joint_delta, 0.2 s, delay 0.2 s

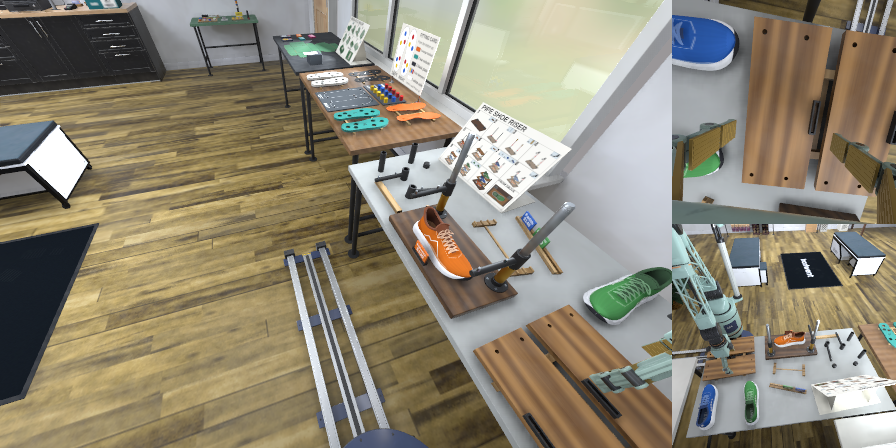R joints 20 30 132 3 18 -81, 548 -181 95, 0 2 -100, -84 54 1, 169. Torso joints 23. Base. Head 37 48. Camera 43 258 731, 53 41 -74, 61 -80 0

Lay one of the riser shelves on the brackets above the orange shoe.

R524523508465466504500 B500500500 E500500
